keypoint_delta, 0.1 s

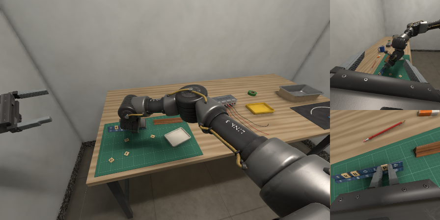R -160 541 544, -8 76 65, 99 1 11, 17. L -398 257 355, 85 7 52, 47 35 -81, 110. Camera 569, 0 62 79, 100 0 0

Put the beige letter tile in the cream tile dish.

R499500500505500501496500500 L500500500
